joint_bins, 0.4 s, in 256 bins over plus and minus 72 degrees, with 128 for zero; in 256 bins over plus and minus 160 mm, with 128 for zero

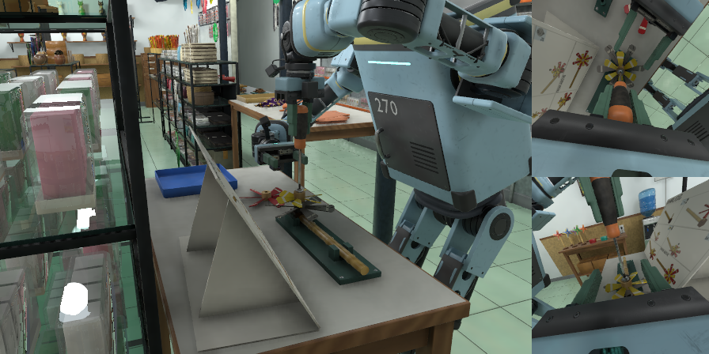R joints 45 50 -52 113 -39 38 -92, 379 -60 150, 2 100 0, 100 -2 0, 70. L joints 129 14 -98 109 106 -82 18, 379 -1 241, 2 1 -100, -96 -27 -2, 29. Torso joints 460. Base. Camera 800 932 432, -32 -90 -29, -94 34 -2

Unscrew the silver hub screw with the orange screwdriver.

128 128 128 128 128 128 128 162 135 127 120 127 134 135 207 0 129 128 128 128
